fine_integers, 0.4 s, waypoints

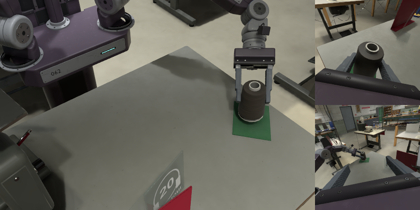R 372 -225 412, 60 74 -31, 79 -61 7, 110. L 675 269 91, 62 -57 -53, -73 -68 -13, 67. Camera 983 -297 686, -55 41 -73, 60 80 -1
37246,-22476,41210,-19693,-10295,-14884,11000,67459,26934,9065,22803,-10898,13354,6713

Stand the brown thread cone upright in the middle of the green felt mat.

37227,-22476,41214,-19682,-10298,-14899,11000,68633,28293,7510,22995,-8442,13450,5707
